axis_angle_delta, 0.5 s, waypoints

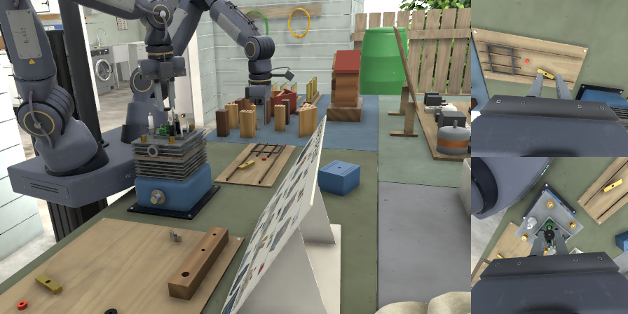R 295 -21 257, 0 0 -100, 59 80 0, 20. L 446 243 154, 0 0 -100, 22 -98 0, 26. Base. Camera 926 -806 462, -45 82 -34, 88 47 -5

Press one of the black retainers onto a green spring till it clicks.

right position: 0.0 0.0 -2.3; rotation: 0.03 -0.33 0.94 0.1; gripper: 0.0
left position: 0.0 0.0 0.0
base: 0.0 0.0 0.0
